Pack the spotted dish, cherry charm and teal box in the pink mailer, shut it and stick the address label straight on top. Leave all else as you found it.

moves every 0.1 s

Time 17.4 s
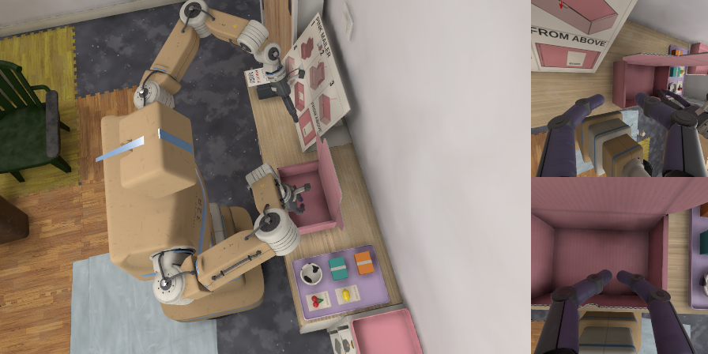C567 R511849371541591509521500402005t500483646i500504646e484755320 L505818440533583455525446420039t500528646i500472647e423760492

Rt500505500
R496498495500502501500t500493500i500518500
R497495488500505501500t500479500i500530500
R498491479500508501500t500471501i500535501
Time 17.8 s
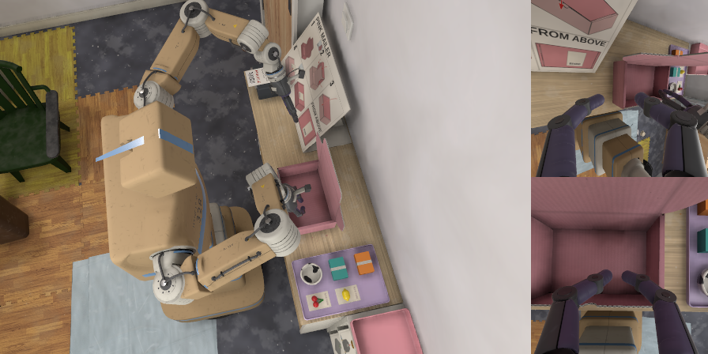C567 R511847369541591508518500402021t500478646i500516647e484754319 L505818440533583455525446420039t500528646i500472647e423760492

R499488470500511501500t500469500i500537500
R498489464500514502500
R496493462500514502500i500515499e504498480
R496497461499514502500e503497482
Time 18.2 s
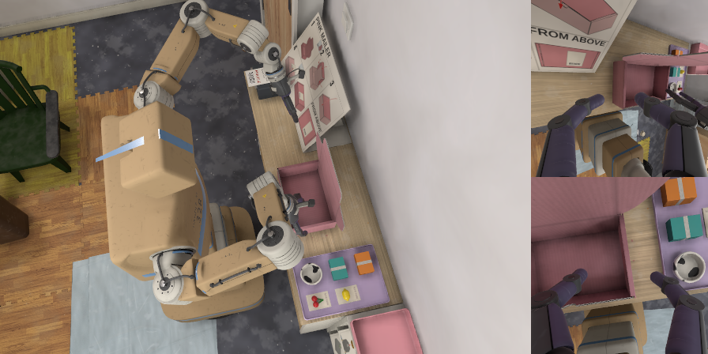C567 R512843355540592501500501400085t500448646i500551647e486749309 L505818440533583454525446420039t500528646i500472647e423760492

R496501461498514501500e505503482
R496505461498514501500e507510483
R496510461499514501500e508514483
R497513462499514500500
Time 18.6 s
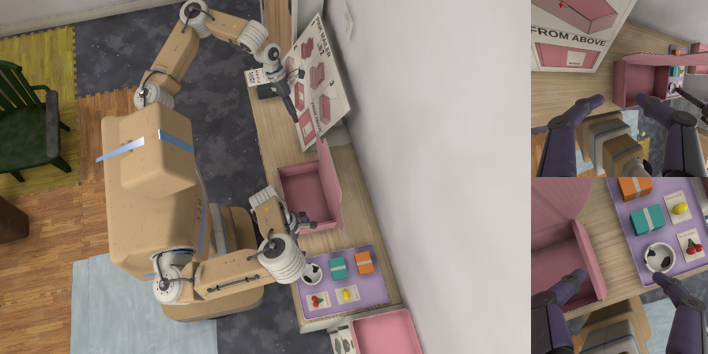C567 R513844339539592492481500402088t500447646i500552647e487748301 L505818440533583454525446420039t500528646i500472647e423760492

R498515463499514500500
R498517464499514499500
R499518465499514499500
R499517468499513498500
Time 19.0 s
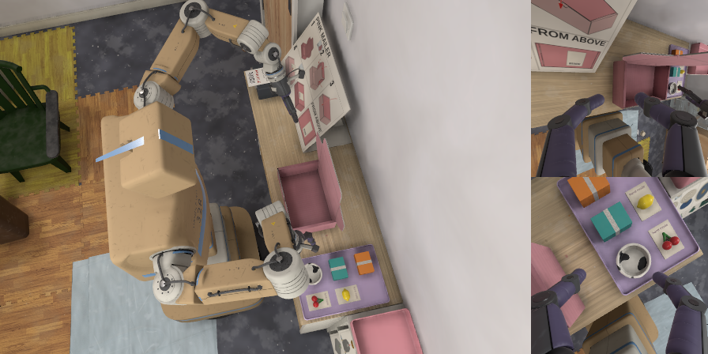C567 R515851324537591484462500408088t500447646i500552647e489752294 L505818440533583455525446420039t500528646i500472647e423760492

R498513475499510499500
R497508485499506499500
R497504493
hold
